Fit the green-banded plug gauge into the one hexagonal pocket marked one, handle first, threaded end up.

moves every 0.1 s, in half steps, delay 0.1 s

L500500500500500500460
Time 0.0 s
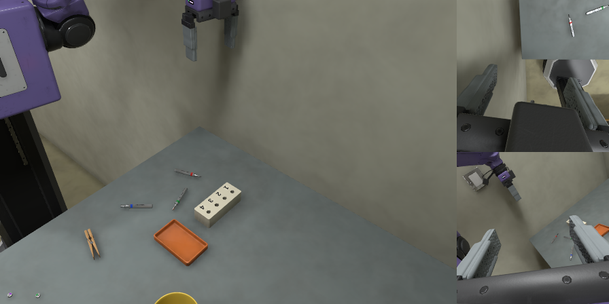C541 R399580367588507547542532415094e267580341 L492594445500600499423499436094e409526447

L495508487502504499460
L490520468504508499460
L480538441507516497474e484508480
L472552416512522498500e486504490
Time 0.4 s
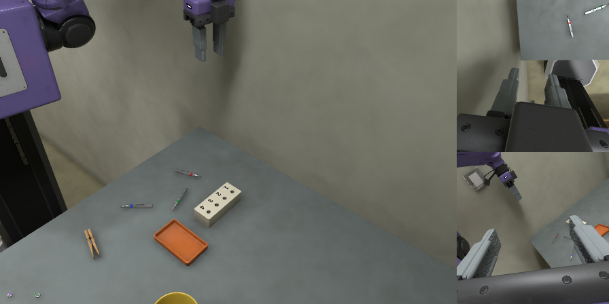C541 R399580368588507547542532415094e267580341 L491596442500600501421501439028e408527445

L467564401514528497500e494500500
L467570397516532496500e506498504
L467572397516534496500e520500501
L467574397516536498500e532506494
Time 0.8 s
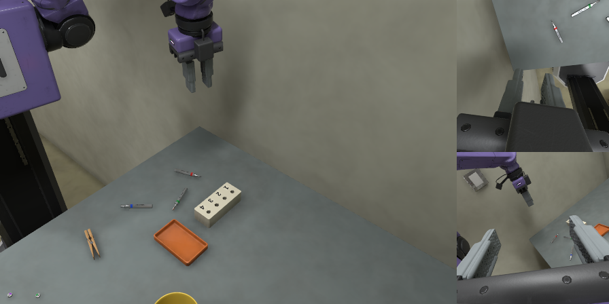C541 R399580367588507547542532415094e267580341 L485607425503599510412507453028e407527444

L468578399519538499500e544512487
L467580403520540501500e554520479
L470580411520540501500e554528469
L474578420520540503500e553536460
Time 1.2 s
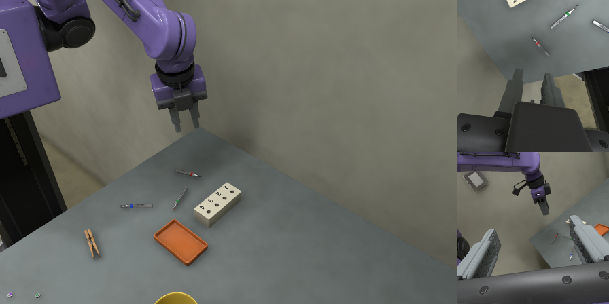C541 R399580367588507547542532415094e267580341 L480619410507598519405512472028e414529442

L478576431522540502500e545544451
L481576443523540504500e544548451
L485574454524540506500e540552453
L489570466524540508500
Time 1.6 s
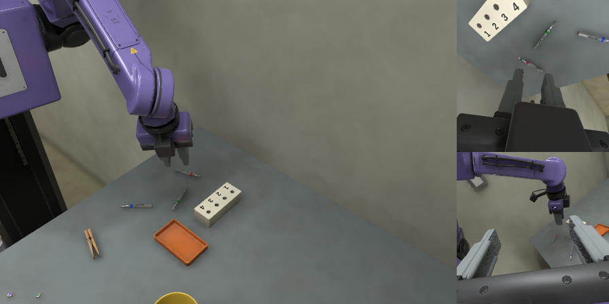C541 R399580367588507546542532415094e267580341 L475634397511594532401512501028e422536434

L493568477524538508500
L496564489524538508500
L499556496523534509500e525544471
L501544502518526508500e528534485
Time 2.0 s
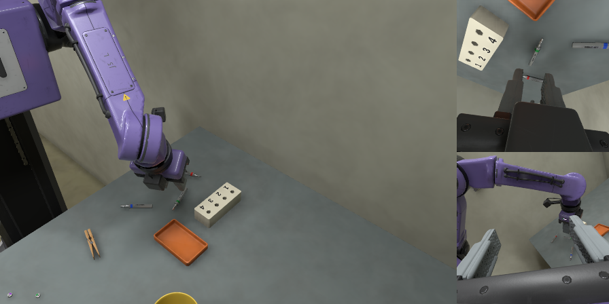C541 R399580367588507546542532415094e267580341 L474646393515589543403505525028e427546426

L503528503510516505500e526522494
L501514504505508502500
hold
hold
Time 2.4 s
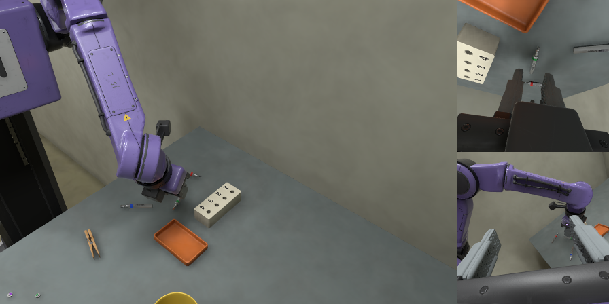C541 R400580367588507547542532415094e267580341 L475650393517587547406500534028e431551424

hold
hold
L504514505
L504528509
L504538511
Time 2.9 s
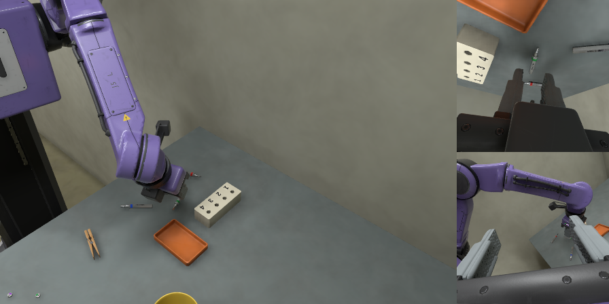C541 R399580367588507547542532415094e267580341 L474650393517587547406500535028e431551424

L504538511500502500500
L504532509
L502524506
L501516504
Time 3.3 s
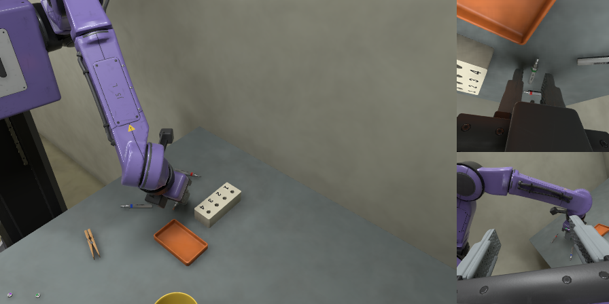C541 R399580367588507547542532415094e267580341 L475657395517587547406500535028e433554422

L501510502
L501504502
hold
hold
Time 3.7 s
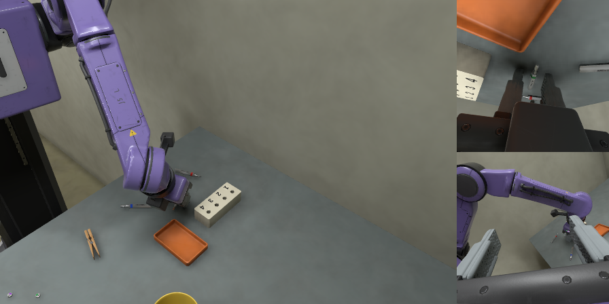C541 R399580367588507547542532415094e267580341 L476659396517587547406500535028e433555422

hold
L500500500500500500472
hold
hold
hold
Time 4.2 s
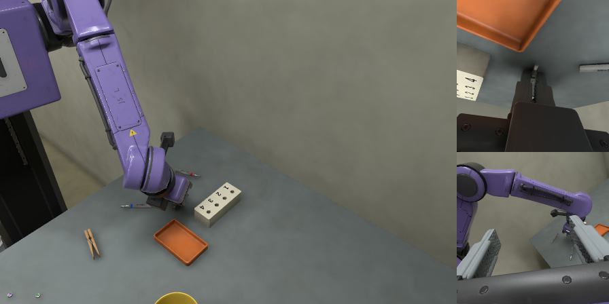C541 R399580367588507547542532415094e267580341 L476659396517587547406500535008e433555422

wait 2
L503478501499498498500
L507456502498494494500
L511442502496486484500
L514444503495476476500e476470511
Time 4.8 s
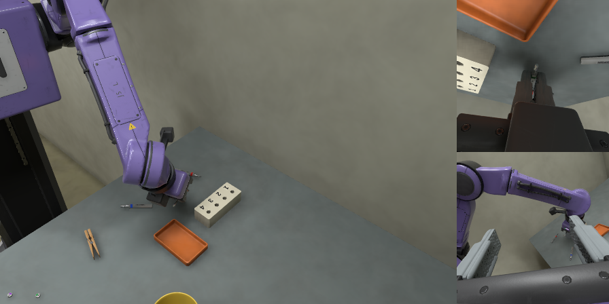C541 R399580367588507547542532415094e267580341 L476655396518587546406502533008e432553423

L516454503492470469500e480476510
L516464503492470467500e489480511
L516472503490470468500e491484510
L516478503488470468500e493486509
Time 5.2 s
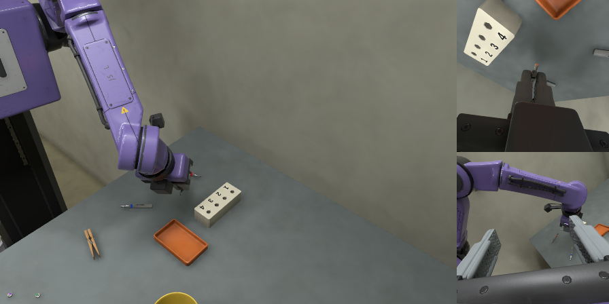C541 R399580367588507547542532415094e267580341 L479647396526585546404520517008e429548425

L516480503488470468500e491488505
L516484503487470466500e493490505
L516486503485470467500e493492505
L516486503485470467500e496492506
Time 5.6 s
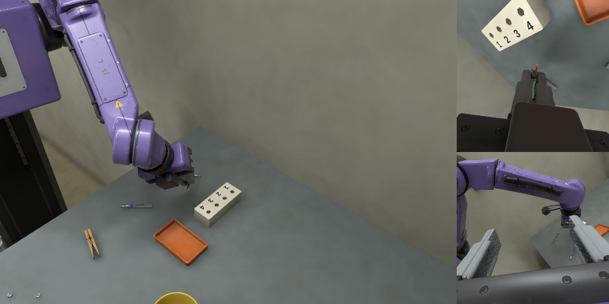C541 R399580367588507547542532415094e267580341 L481644397533583545407537499008e428546426

L516488503483470468500e495494504
L515490501483470468500e494494502
L515492501482472468500e494496500
L515492501482472468500e494496502
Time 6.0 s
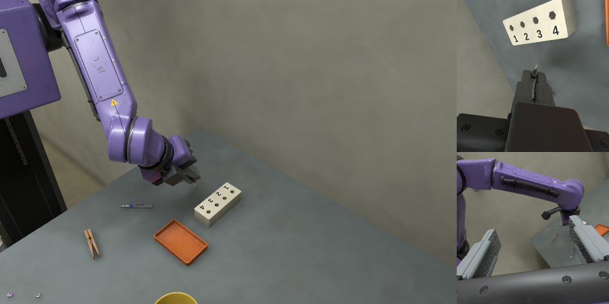C541 R399580367588507547542532415094e267580341 L484642397540580544418553479008e427545427

L515492501482472468500e494496502
L515492501480472469500e496498501
L515494501480474469500e496498501
L515494501477474468500e498498501
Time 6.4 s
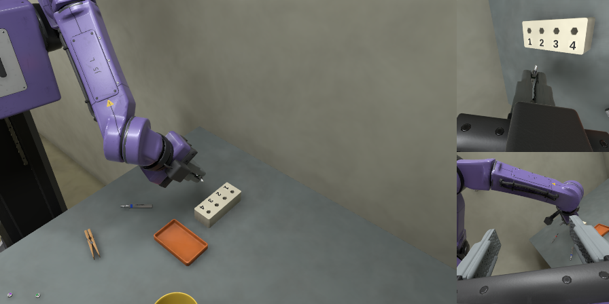C541 R399580367588507547542532415094e267580341 L487641397548577543434564459008e426544427

L515496501477474468500e497498499
L517496500475474469500e500500500
L517498500476474471500e505500502
L517496500476476471500e508500503
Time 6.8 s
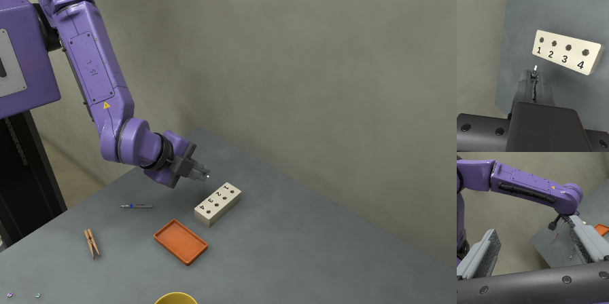C541 R399580367588507547542532415094e267580341 L490640397555573541455567441008e426544427

L517496500473476469500e504502500
L517498500473476469500e504502499
L517498500473476469500e501504497
L517500500472478470500e504504499
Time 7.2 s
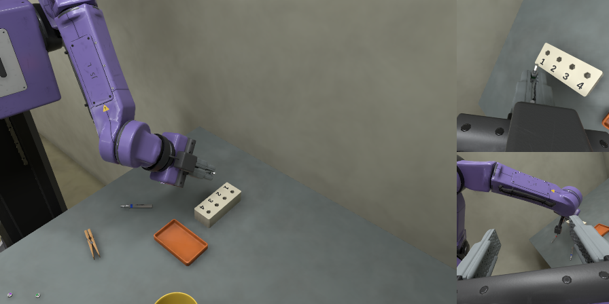C541 R399580367588507547542532415094e267580341 L493640397563568539480562424008e427544427

L519500499472478470500e501504497
L519500499470480471500e504504499
L519500499470480473500e503506497
L519502499470480473500e507506497
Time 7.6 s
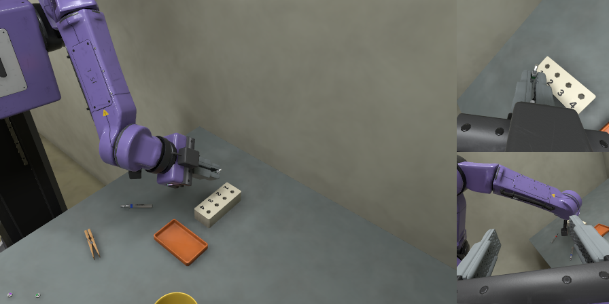C541 R399580367588507547542532415094e267580341 L496640397569563536500549413008e427545427

L519502499469480473500e499508492
L519502499468480472500e499508492
L519502499466482472500e499510492
L519504499466482472500e496512489
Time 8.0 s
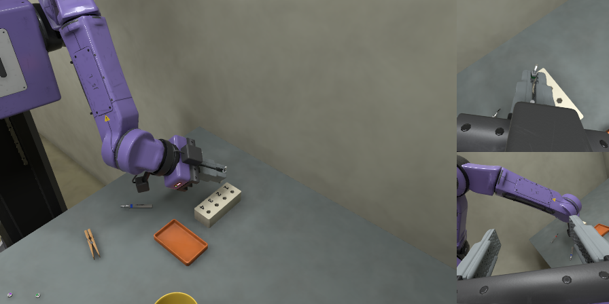C541 R399580367588507547542532415094e267580341 L500640397575557534518531407008e428547426

L521506498467482474500e487514482
L521510498467484474500e491516482
L519512499473488480500e501516487
L513516499482492486500e511514494
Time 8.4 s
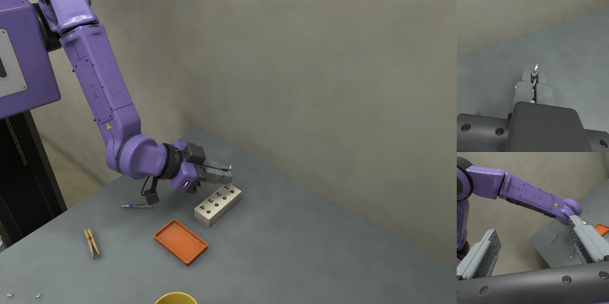C541 R399580367588507547542532415094e267580341 L503641396580552531531508405008e426549423

L509512501
L504506500494498496500
L500502500497500499500
hold
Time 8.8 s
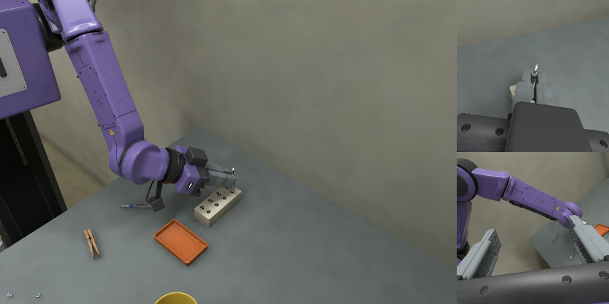C541 R399580367588507547542532415094e267580341 L505643396581550530534500406008e428551422

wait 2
L501502502
L501504504
L501506504
L501506502
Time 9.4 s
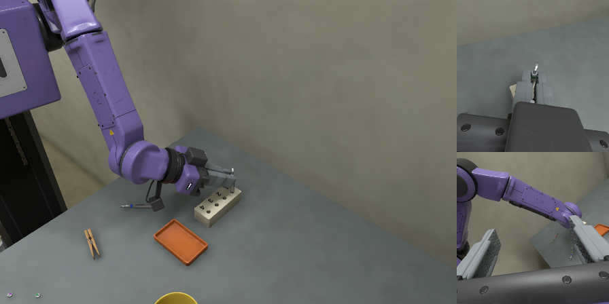C541 R399580367588507547542532415094e267580341 L505644396582550529534500406008e428551422

L500506500
L500506500
L500506500
hold
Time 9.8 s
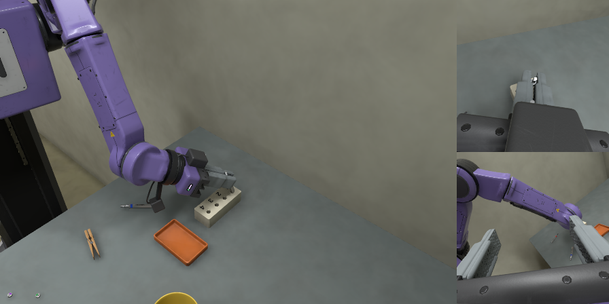C541 R399580367588507547542532415094e267580341 L505645397582550529534500406007e428552422

hold
hold
L500496500
L500494500501500502500
L501494502501504504500
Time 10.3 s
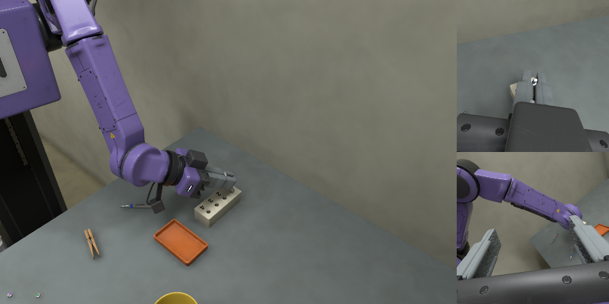C541 R399580367588507547542532415094e267580341 L505645397582550529534500406007e428552421

L503494501501512508500
L505496502499522513500
L505496502497528516500e520462542
L505498502496532519500
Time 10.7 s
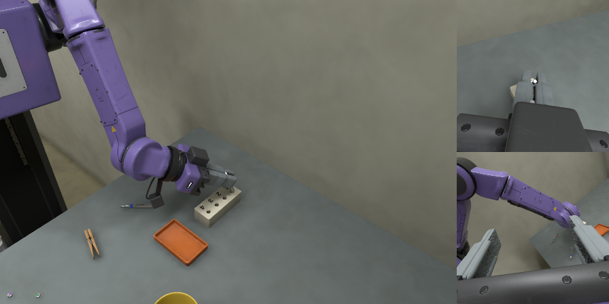C541 R399580367588507547542532415094e267580341 L505644397581552526530502405007e429549424

L505498502497532520500
L504500500497534520500
L506500500497534520500
L506502500497534520500
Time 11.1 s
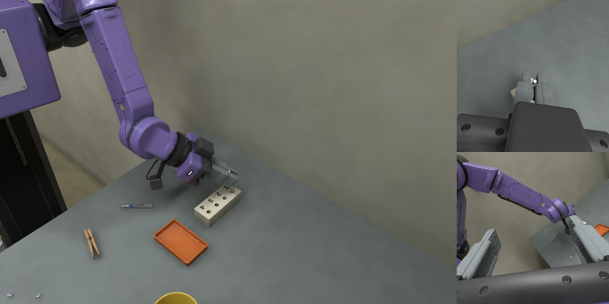C541 R399580367588507547542532415094e267580341 L506644397578562508509502400007e433543432

L506502500497532520500
L504502500497526516500
L503500501498520511500e527490543
L500500500500512506500
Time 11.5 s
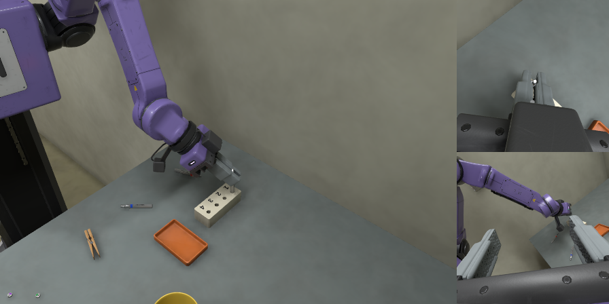C541 R399580367588507547542532415094e267580341 L507644397571570495492501400007e439539442

hold
hold
hold
L500500500499500498500
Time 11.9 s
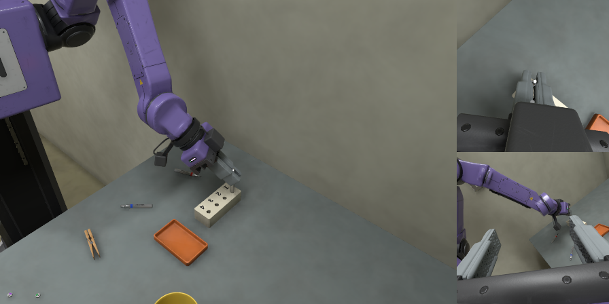C541 R399580367588507547542532415094e267580341 L507644397568573489484500401007e441538445

L500500500499500496500
L501500502499498496500
L500502500
L500504500
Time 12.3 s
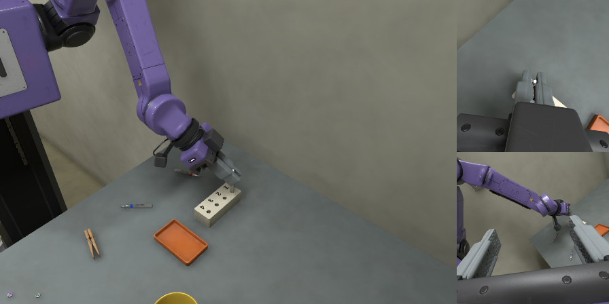C541 R399580367588507547542532415094e267580341 L507644397569572489485500401007e440538444

hold
hold
L500502500
L500500500
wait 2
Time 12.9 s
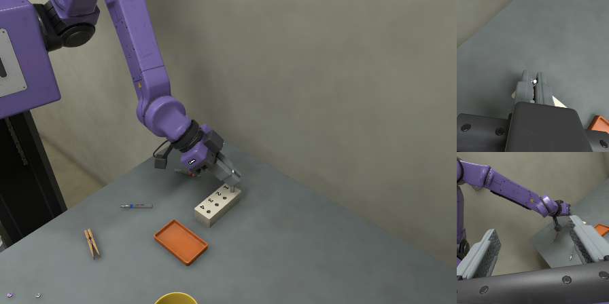C541 R399580367588507547542532415094e267580341 L507645397569572490485500401007e440539444

L500508500
L500516500
L500522500
L500522500
L500518500
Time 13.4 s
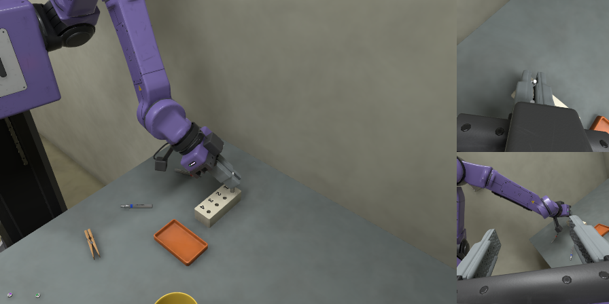C541 R399580367588507547542532415094e267580341 L507647397569572490485500401007e441540442

L500514500
L500510500
hold
hold
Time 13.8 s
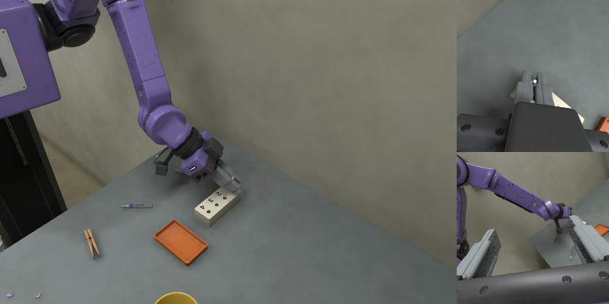C541 R399580367588507547542532415094e267580341 L507649397569571490485500401007e442541441

hold
L501502502500500500533
L499498503501500502500
L491486504501500508500
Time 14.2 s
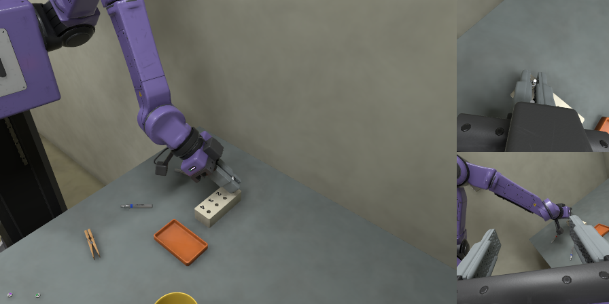C541 R399580367588507547542532415094e267580341 L507650397569571490485500401024e442541441

L476470505503500518500
L458448507503500531500e505462575
L442428509504500539500e519460613
L429412510506500545500e529468632
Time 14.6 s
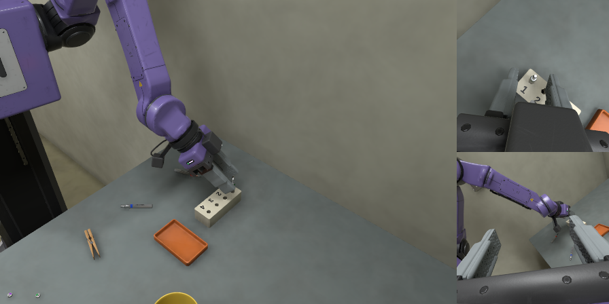C541 R399580367588507547542532415094e267580341 L504645397563577491485500401040e441538446

L421406511507500547500e527480627
L429416510507502540500e517490601
L443436507506502532500e509496569
L465462505e505500536
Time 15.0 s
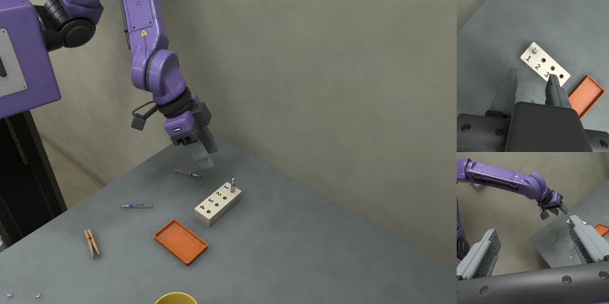C541 R399580368588507547542532415094e267580341 L492630399542590493485499401040e445533467

L484482502
hold
hold
hold
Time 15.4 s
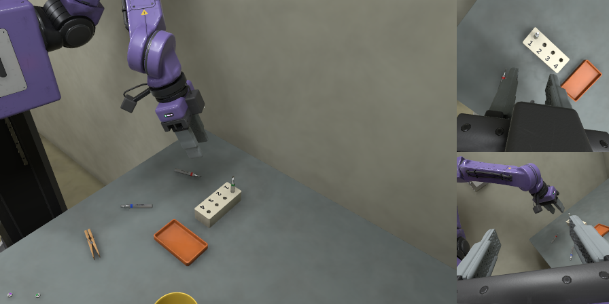C541 R399580367588507547542532415094e267580341 L487625400535594494484500401040e445533472

hold
hold
hold
hold
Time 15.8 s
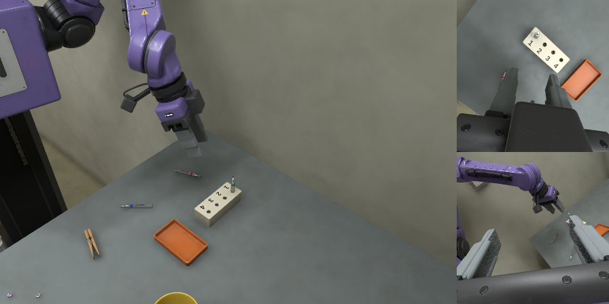C541 R399580367588507547542532415094e267580341 L487625400535594495485500401040e445533472

hold
hold
hold
hold
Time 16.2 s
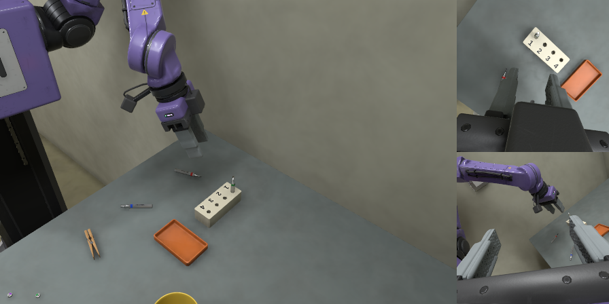C541 R399580367588507547542532415094e267580341 L487625400535594495485500401040e445533472

done
